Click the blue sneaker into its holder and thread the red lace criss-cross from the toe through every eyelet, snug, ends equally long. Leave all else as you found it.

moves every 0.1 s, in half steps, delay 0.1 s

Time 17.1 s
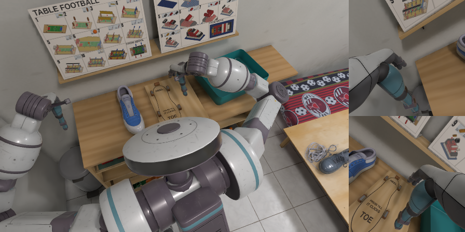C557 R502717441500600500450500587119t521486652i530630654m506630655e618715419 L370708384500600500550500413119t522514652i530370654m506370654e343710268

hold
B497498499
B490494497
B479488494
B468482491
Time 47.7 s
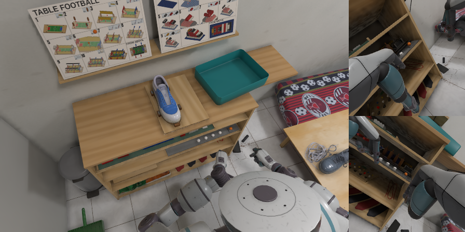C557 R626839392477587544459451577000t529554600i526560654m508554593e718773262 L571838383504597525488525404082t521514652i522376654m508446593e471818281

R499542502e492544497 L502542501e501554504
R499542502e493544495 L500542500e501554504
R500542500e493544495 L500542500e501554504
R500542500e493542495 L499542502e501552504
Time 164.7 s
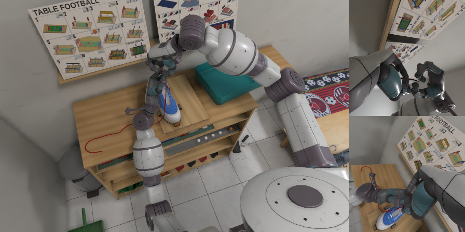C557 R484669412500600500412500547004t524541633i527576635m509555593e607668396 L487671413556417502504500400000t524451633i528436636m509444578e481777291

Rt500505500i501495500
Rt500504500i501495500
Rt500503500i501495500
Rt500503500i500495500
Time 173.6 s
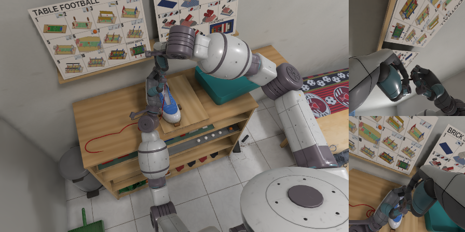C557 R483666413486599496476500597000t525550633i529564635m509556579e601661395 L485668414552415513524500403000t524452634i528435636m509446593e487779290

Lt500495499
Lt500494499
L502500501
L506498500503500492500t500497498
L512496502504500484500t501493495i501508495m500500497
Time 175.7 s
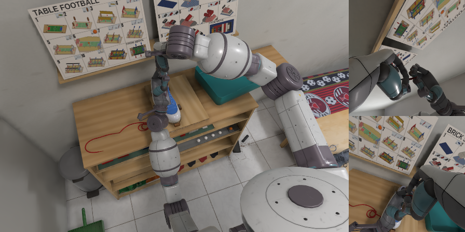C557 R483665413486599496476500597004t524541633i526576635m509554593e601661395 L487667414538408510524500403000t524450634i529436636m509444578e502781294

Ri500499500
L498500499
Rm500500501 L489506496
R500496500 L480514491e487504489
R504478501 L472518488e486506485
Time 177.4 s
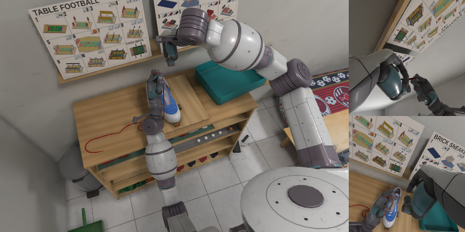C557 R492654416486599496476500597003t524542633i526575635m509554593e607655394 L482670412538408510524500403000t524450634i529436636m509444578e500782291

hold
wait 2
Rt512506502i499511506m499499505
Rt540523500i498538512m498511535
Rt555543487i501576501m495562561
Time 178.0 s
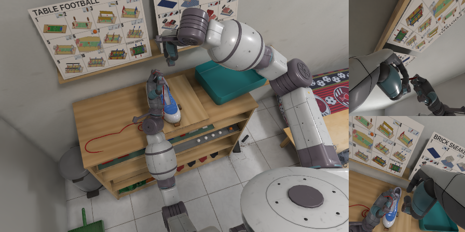C557 R492654416486599496476500597003t527542634i526577637m509554594e607655394 L482670412538408510524500403000t524450634i529436636m509444578e500782291

Rt547559470i506583482m498617539
Rt517563458i511556478m500616501
Rt495547467i510523485m502572476
Rt491526478i506506494m501523483
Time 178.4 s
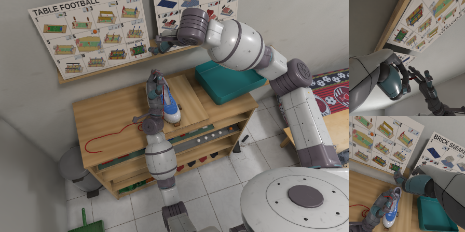C557 R492654416486599496476500597041t588601610i531666630m505659649e607655394 L482670412538408510524500403000t524450634i529436636m509444578e500782291

Rt493506497i499492508m500498501
Rt496484512i491457528m499457520
Rt486465519i490416532m500397507
Rt472450513i494402517m502386464
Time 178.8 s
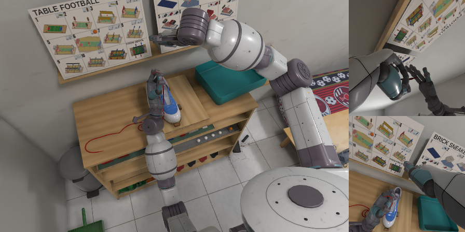C557 R492654416486599496476500597021t577623596i532659637m506670642e607655394 L482670412538408510524500403000t524450634i529436636m509444578e500782291

Rt459445497i498434503m503421440
Rt468461492m502472453
Rt480478496
Rt492494496i500496499m500499495
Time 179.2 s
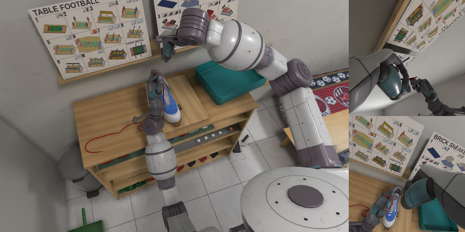C557 R492654416486599496476500597000t539562605i525567656m508555598e607655394 L482670412538408510524500403000t524450634i529436636m509444578e500782291

R501504503502500501500t497497497i500494499 L498502499499500504500
R503532503509496503500t498498497i500494498 L492512497493498521500e444498480
R507564505516492508500i501496499 L485524495486494544500
R512588508521488512500 L479532493481492559500e349478446
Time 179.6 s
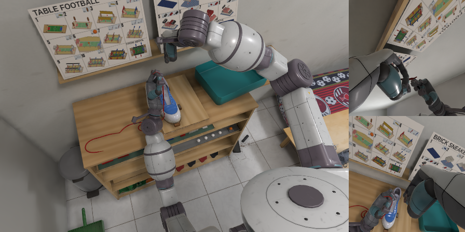C557 R492656417485599499475497597000t530555600i526561654m508554593e608657395 L482671412543411511525500403000t524450634i529436636m509444578e496782289

R512594508522486514500 L479532493478492567500e355466448
R514598509524486515500 L484532492476492568500e355450448
R514598509524486515500 L486528493477490570500e346432445
R514600509524486515500 L484530492477490570500
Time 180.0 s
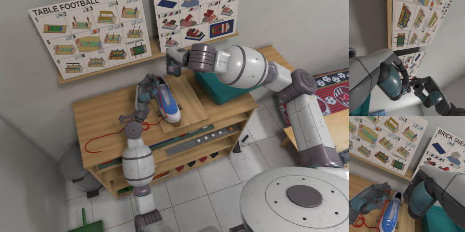C557 R494675419476596514467479592000t530554600i526560654m508554593e622673397 L480679411576440526531498405000t524450634i529436636m509444578e467776279

R512600508522486514500e574582490 L484530492476492568500
R512600508524486515500e571578485 L486530493476492568500
R514600509524486515500e571580481 L489528494477492570500
R514602509524484515500e566588475 L491528495477490570500
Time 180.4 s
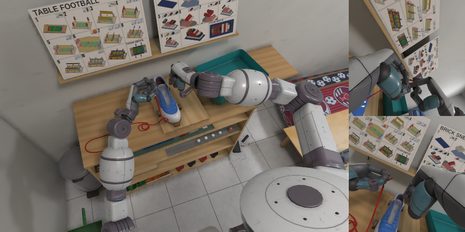C557 R496696422464589527461459583000t530554600i526560654m508554593e637690395 L478687410592487538538499408000t524450634i529436636m509444578e438758269

R513600511524486515500e561586471 L493526495476490568500
R510598512524486515500e556586467 L493526495476492568500
R508594513524486515500e549582464 L495526496476492568500
R496578518519490513500e525568473 L496532501478490568500
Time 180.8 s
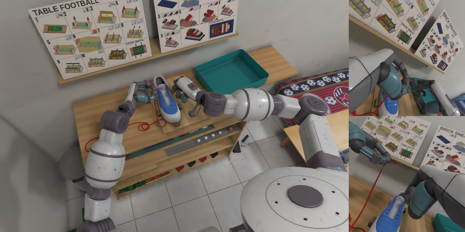C557 R498716424453579538458441569000t530554600i526560654m508554593e649707390 L476695410583538542543504410000t524450634i529436636m509444578e423739268

R479558522 L497540508478490568500
R463540525 L496554518480490563500
R458530528500500500500 L491570531485488554500
R469522521 L491578537489486547500
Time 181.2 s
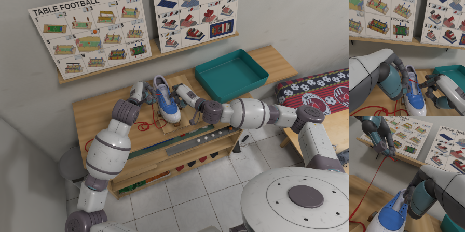C557 R494729428446573542458434562000t530554600i526560654m508554593e649718386 L474706411552577538546512412000t524449634i529436636m509444578e418726275

R486510510 L495572537489486543500
R497500501 L501560528487490542500
L503548520486492540500
L505544515486492538500i502515491e516484544
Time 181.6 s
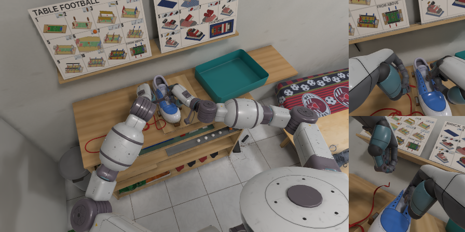C557 R490732431447573542458434562000t530554600i526560654m508554593e645720387 L471721418521592534549520415000t523449633i529436635m509444578e422725284

L503542514486492538500
L503542514485492537500t502494497i500504498m500500501
L503542514485492537500t502495498i500503498m500500504
L503530510488496528500t502494497m500501505
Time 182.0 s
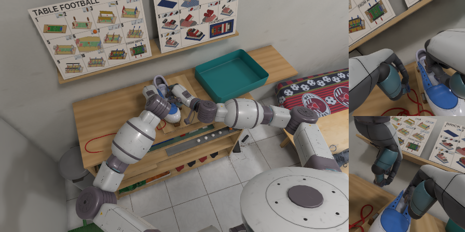C557 R490732431447573542458434562000t530554600i526560654m508554593e645720386 L471731421494597524548524416000t523449633i528436635m509444579e426722293

L501514504495498515500t502491496i501507496m500500501
Lt502493496i501505496m500500497
Lt502497498i501502499
Lt501500499i501500500
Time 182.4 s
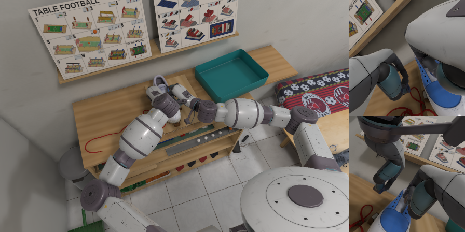C557 R490732431447573542458434562000t530554600i526560654m508554593e645720387 L470735422481596519547526416000t523449634i528435635m509445581e428722298

L502500501t501499499m500500503
Li500500499m500500504
L502502501m500500505
R497500501
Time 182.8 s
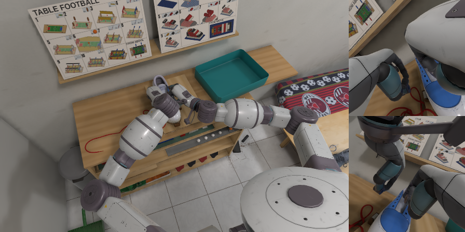C557 R490732431447573542458434562000t530554600i526560654m508554593e645720387 L471735422481596519547526416000t523450633i529434636m509445582e428722298

Lt501499499
R500500500
hold
R503492499 L496504499499502497500m500501501
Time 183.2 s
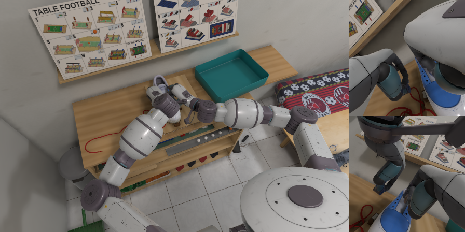C557 R490732431447573542458434562000t530554600i526560654m508554593e645720387 L471735422481596519547526416000t523450633i528434635m509445584e429722298

R510460495e512472508 L482518491497514490500t501503500i500497500m500501503
R522426491e521450512 L466532483494526481500t501509500i499491500m500501506
R530410487497498497500e529438513 L458538476494530476500t500512500i498488500m499500507
R537412486492496493500e532428511 L459536477495530477500
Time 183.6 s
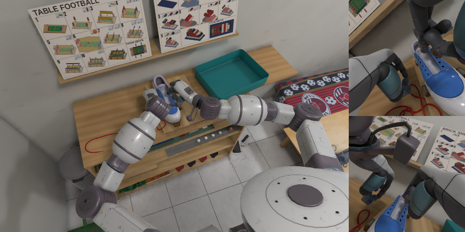C557 R493722430446573542458434562000t530554600i526560654m508554593e647715388 L467740420491598518538520410000t524455633i528428635m509446589e425723292

R545420486483492483500e538402514 L469540480495524483500t500505500
R555422488475490474500e545380512 L478538486493516489500
R560424486470488470500e540376506 L490540488492510497500t501500500
R564426482468486470500e539386499 L498538489493506502500
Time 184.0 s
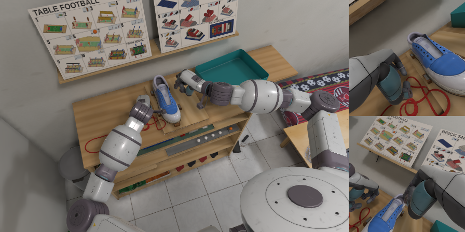C557 R503705426455584529447448567000t530554600i526560654m508554593e655696390 L461748416503599514525512404008t524462633i526421635m508446592e420723281

R563424484468486470500e525398496 L502538488492504504500
R563426484467486469500e519412494 L501538490492502506500t500499500
R561426484467486469500 L499538491492502506500
R554434485470488472500 L501536490492502506500
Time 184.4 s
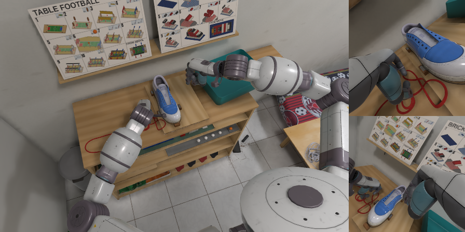C557 R517691421472596505433476570000t530554600i526560654m508554593e661675390 L462755413500600508523508403008t524462633i526421635m508446592e420725280

R533458491481492482500 L500522494
L501506498
hold
hold
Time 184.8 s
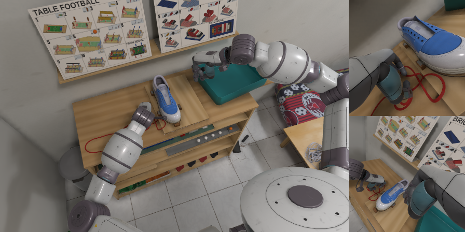C557 R523683419482598493428491568000t530554600i526560654m508554593e661668389 L461759412498600505522506403007t524461633i526421635m508446592e420726280

hold
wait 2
L498500499
hold
hold
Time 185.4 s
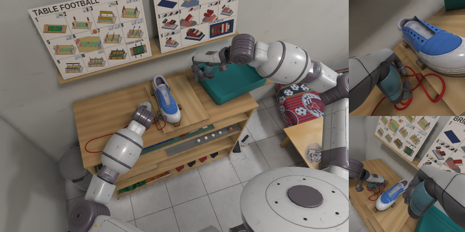C557 R523683419482598493428491569000t530554600i526560654m508554593e661668389 L461759412498600505522506403007t524461633i526421635m508446592e420726280

hold
Rt500501503i499504501
Rt499498522i497522505
Rt496477547i496547504
Rt492442549i496560499
Rt493436529i498544496
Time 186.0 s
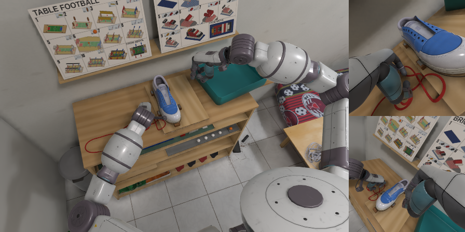C557 R523683419482598493428491569007t527545635i523592659m508554593e661668389 L461759412498600505522506403007t524461633i526421635m508446592e420726280

Rt497458508i500527494
Rt499481498
Rt500493498
hold
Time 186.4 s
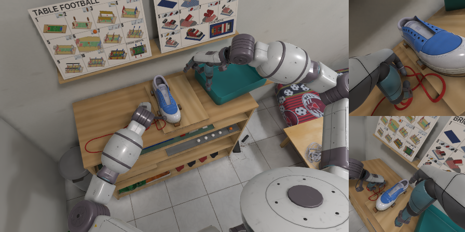C557 R523683419482598493428491569081t522490653i522629653m508554593e661668389 L461759412498600505522506403007t524461633i526421635m508446592e420726280

hold
hold
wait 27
L510502512e504496512
L517506523
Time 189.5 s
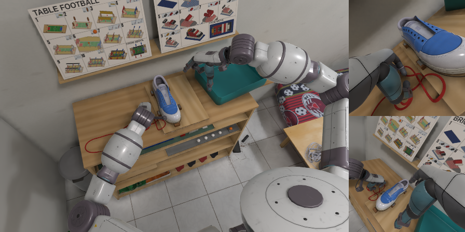C557 R523683419482598493428491569085t522487652i522630653m508554593e661668389 L461759412498600505522506403007t524461633i526421635m508446592e420726280

L517510523
L512512515
R500500500 L506510508
L501510503
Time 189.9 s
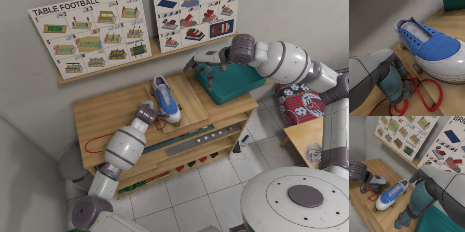C557 R523684419482598493428491569085t522487652i522630653m508554593e661667389 L464761416499600505522505403007t524461633i526421635m508446592e422726284

L498512499
L498512499
L500508500
L500508500t500498500i500501500
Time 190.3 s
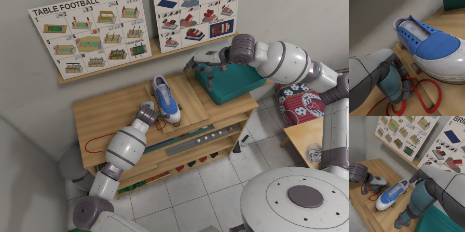C557 R523683419482598493428491569085t522487652i522630653m508554593e661667389 L465763416499600505522506403007t524461632i526421635m508446592e423727284

Lt501495498i501505498m500500497
Lt501491497i501509496m501500496
Li501509497
Lt500495499m500500496
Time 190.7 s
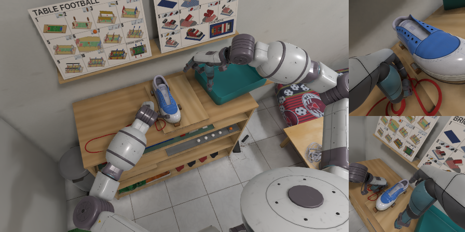C557 R523684419482598493428491569085t522487652i522630653m508554593e661667389 L465763416499600505522506403000t525455630i527428632m509446589e423727284

Lt500499501i500501501m500500496
Lt500499501m500500496
Li500500501m500500496
Lt500499501i500501501m500500496
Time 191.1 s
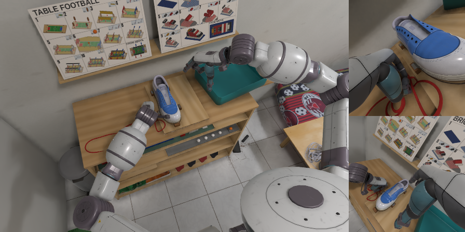C557 R523683419482598493428491569085t522487652i522630653m508554593e661667389 L465763416499600505522506403000t525452630i528431632m509446585e423727284

Lm500500496
Lm500500497
Lt500499501i500501501m500499498
Lm500499498
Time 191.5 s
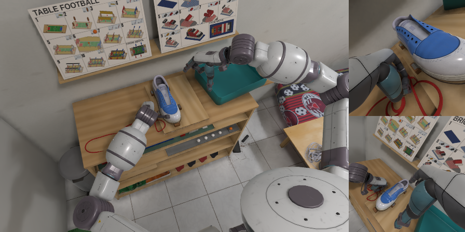C557 R523683419482598493428491569085t522487652i522630653m508554593e661667389 L465763416499600505522506403000t525452631i528432633m509445580e423727284

Lt500498500i500502500m500499499
Lt500495499i501504499
Lt500494498i501505498
L496498501i501505498
L489492502t500494498i501506498
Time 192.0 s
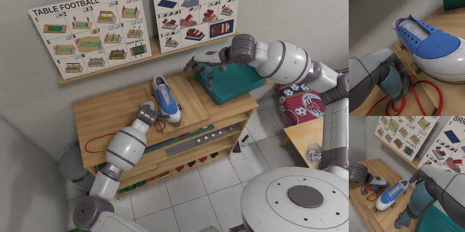C557 R523683419482598493428491569085t522487652i522630653m508554593e661667389 L465763416499600506522506403000t525450631i528433633m509445579e423727284

L483484505501500498500
L483478505502500494500i501506497
L483468500505496480500t500493497i501507497
L480458497508492465500
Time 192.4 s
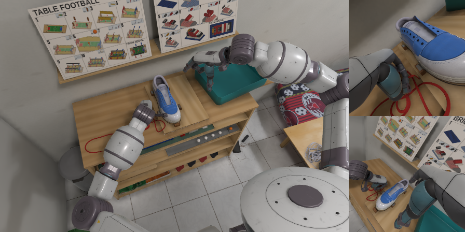C557 R523684419482598493428491569085t522487652i522630653m508554593e661667389 L462760417500600506522506403000t525449632i528433634m509444579e422726283

L477450494512488453500e480500455
L477452494513488452500i501508496e481502453
L484466496510492467500t500492496
Lt501492496
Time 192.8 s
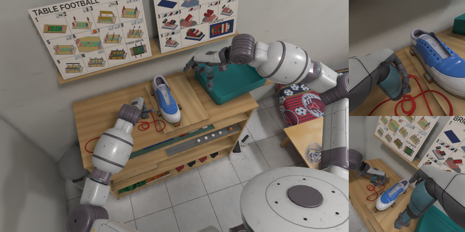C557 R523684419482598493428491569085t522487652i522630653m508554593e661668389 L459750417528595514530505405000t525449633i528434635m509444579e419726276

L500498500501500496500
hold
hold
hold
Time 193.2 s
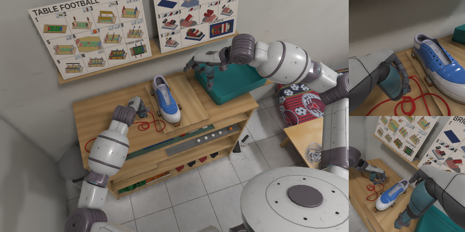C557 R523684419482598493428491569085t522487652i522630653m508554593e661668389 L458749416534593516532505405000t525449633i528434635m509444579e418726274

hold
hold
L500502500
L500502500
hold
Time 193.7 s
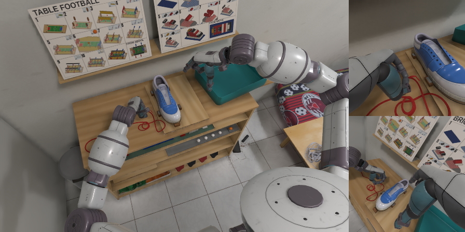C557 R523684419482598493428491569085t522487652i522630653m508554593e661668389 L458749416534593516532505405000t525449633i528434635m509444579e418726274

hold
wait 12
R496492499t500510502i500490502 L506464496504498484500
R490484499500498500500t500513502i500486502 L510428489508498471500
R486478497498496499500t500515501i500485501 L510408484511496464500
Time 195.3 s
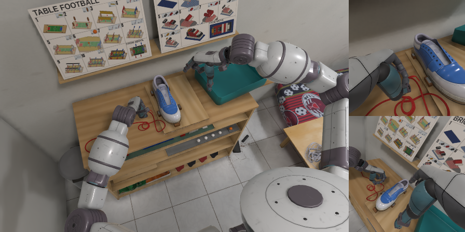C557 R523683419482598493428491569082t522488652i522628653m508554593e661667389 L459747416538591517532505405000t525449633i528434635m509444579e418727273

R487480495499496497500t499512500i499488500 L512412483511496464500
R488480498t499510500i499489500 L514414486511498464500e492496480
R487480500500496500500t500509499i500489496 L515414488509498463500e493496483
R488480498498496499500t501509495i501489490 L517414489509496463500e497502486
